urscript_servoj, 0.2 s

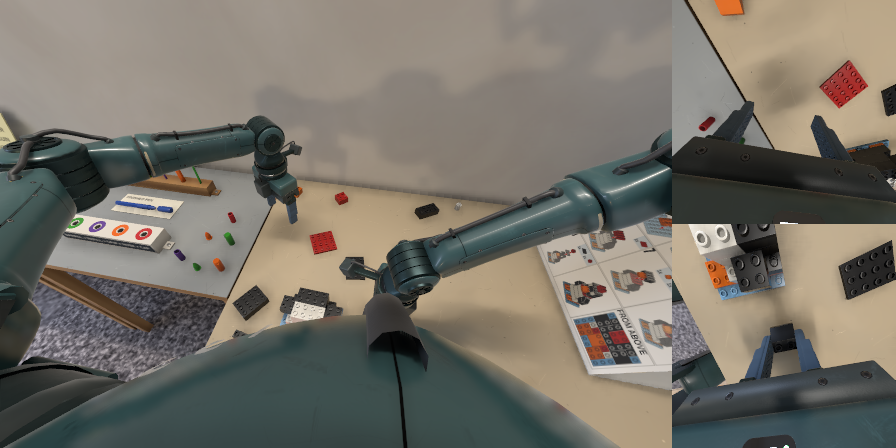R joints 94 17 -127 119 70 -50 20, 304 -34 46, 1 14 -99, 100 -3 1, 31. L joints 76 40 -90 81 81 -80 8, 522 228 89, -1 0 -100, -57 -82 1, 81. Torso joints 399. Base. Head 10 50. Camera 105 13 562, 63 11 -76, 17 -99 0
servoj([1.6340, 0.3020, -2.2245, 2.0852, 1.2161, -0.8680, 0.3474]) # right
rq_move(184) # right
servoj([1.3330, 0.6959, -1.5754, 1.4212, 1.4196, -1.3950, 0.1311]) # left
rq_move(68) # left
set_torso([0.399])
set_base([0.000, 0.000, 0.0000])
set_head([0.1720, 0.8710])

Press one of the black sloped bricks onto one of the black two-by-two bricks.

servoj([1.6444, 0.3053, -2.2170, 2.0927, 1.2302, -0.8739, 0.3422]) # right
rq_move(254) # right
